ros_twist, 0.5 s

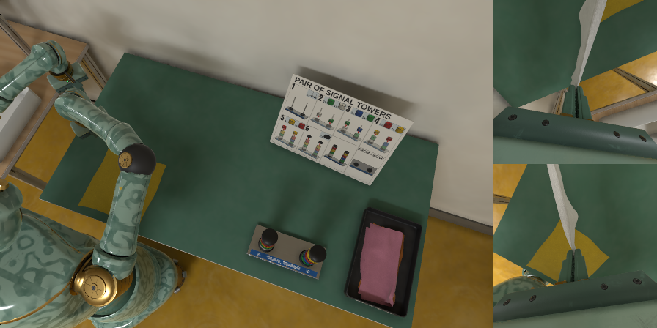R 481 59 995, 2 -1 -100, 83 -56 2, 2. L 598 227 992, 0 0 -100, -83 56 0, 2. Base. Camera 216 -580 2005, 33 13 -94, 38 -93 0

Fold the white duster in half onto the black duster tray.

right_twist: {linear: {x: -0.079, y: 0.083, z: 0.007}, angular: {x: 0.00, y: 0.00, z: -0.30}}
right_gripper: {position: 0.004}
left_twist: {linear: {x: -0.032, y: 0.043, z: 0.007}, angular: {x: -0.01, y: -0.01, z: -0.30}}
left_gripper: {position: 0.004}
cmd_vel: {linear: {x: 0.000, y: 0.000}, angular: {z: 0.000}}
